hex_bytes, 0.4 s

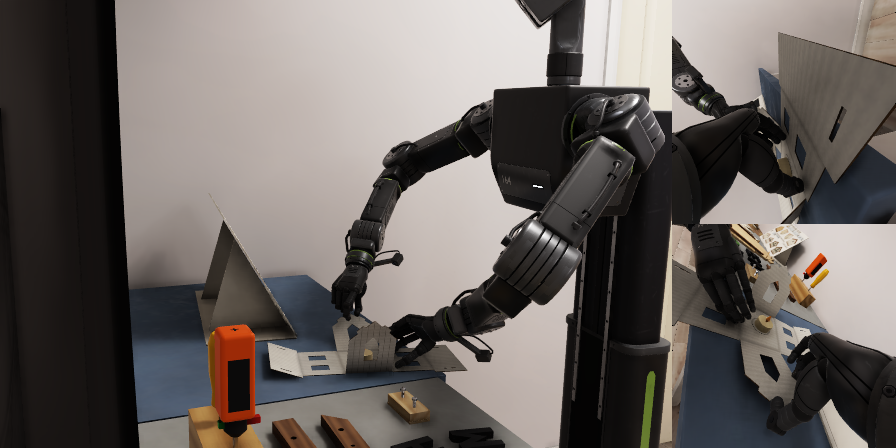R 41 445 1369, -6 99 -13, -37 -14 -92, 32, tips 10 9 91, 13 69 92, 5 36 63, -8 34 56, -18 33 50. L 123 477 1234, -76 64 -11, 19 6 -98, 55, tips 9 -6 104, 15 -73 105, 3 -74 105, -10 -76 102, -23 -77 91. Base. Camera 487, 0 17 99, 100 -1 0

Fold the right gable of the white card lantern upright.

8D59A865E800800800A5D8178027F98008008008008008008008008008008008008018017FC8008008004D1800800800800800800800800800800800800800800800800800800
